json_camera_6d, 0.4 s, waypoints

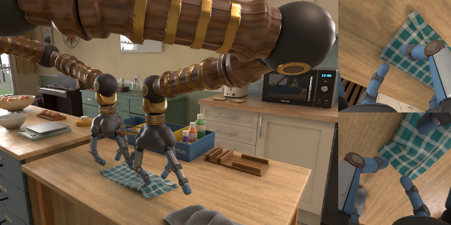R -42 205 784, 0 97 22, 78 -14 61, 40, tips 0 -30 179, 146 0 157, 0 30 179, -146 0 157. L -225 177 936, 0 98 22, 72 -15 67, 40, tips 0 30 179, 146 0 158, 0 -30 179, -146 0 157. Base. Camera 437, 0 -97 -23
{"right": {"position": [-0.042, 0.205, 0.784], "rotation": [-0.629, -0.172, 0.758, 0.778, -0.143, 0.612], "gripper": 0.040, "thumb": [0.000, -0.030, 0.179], "index": [0.146, 0.000, 0.157], "middle": [0.000, 0.030, 0.179], "ring": [-0.146, 0.000, 0.157]}, "left": {"position": [-0.225, 0.177, 0.936], "rotation": [-0.690, -0.159, 0.706, 0.723, -0.155, 0.673], "gripper": 0.040, "thumb": [0.000, 0.030, 0.179], "index": [0.146, 0.000, 0.158], "middle": [0.000, -0.030, 0.179], "ring": [-0.146, 0.000, 0.157]}, "base": [0.000, 0.000, 0.000]}

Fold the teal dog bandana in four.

{"right": {"position": [-0.049, 0.219, 0.787], "rotation": [-0.629, -0.173, 0.758, 0.778, -0.144, 0.612], "gripper": 0.041, "thumb": [0.000, -0.030, 0.179], "index": [0.146, 0.000, 0.158], "middle": [0.000, 0.030, 0.179], "ring": [-0.146, 0.000, 0.157]}, "left": {"position": [-0.226, 0.187, 0.933], "rotation": [-0.690, -0.159, 0.706, 0.724, -0.155, 0.672], "gripper": 0.040, "thumb": [0.000, 0.030, 0.178], "index": [0.146, 0.000, 0.157], "middle": [0.000, -0.030, 0.179], "ring": [-0.146, 0.000, 0.157]}, "base": [0.000, 0.000, 0.000]}
